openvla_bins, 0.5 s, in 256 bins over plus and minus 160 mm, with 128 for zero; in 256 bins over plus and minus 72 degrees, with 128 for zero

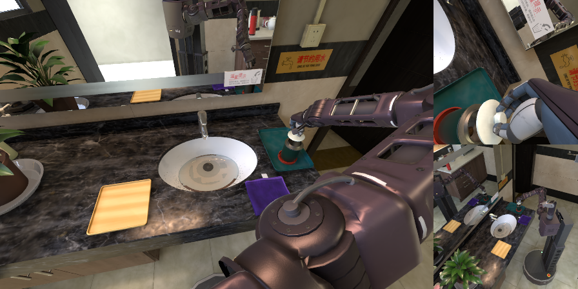R 325 -52 689, 30 59 75, -22 -72 66, 13, tips 12 24 104, 21 49 105, 5 50 105, -9 36 47, -18 35 43. Base. Head -44 46. Camera 637, 0 -69 -72

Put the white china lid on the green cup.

131 136 139 128 129 128 0 129 129 128 128 129 128 128 128 128 128 128 128 128 128 128 128 128 128 128 128
